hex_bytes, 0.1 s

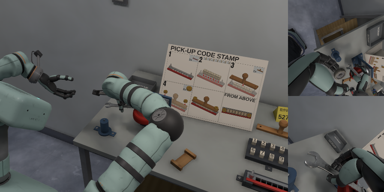R -60 721 882, 0 100 1, 32 -1 95, 18, tips 13 25 104, 17 56 106, 3 55 105. L -252 616 872, 100 0 0, 0 -100 0, 45, tips 13 -11 104, 18 -68 105, 4 -68 105. Base. Camera 1682, 2 60 80, 100 -3 0

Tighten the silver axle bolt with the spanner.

7FF7C0804800800739FB08008008008008008008008008008097FC7FD800800800713800800800800800800800800800800800800
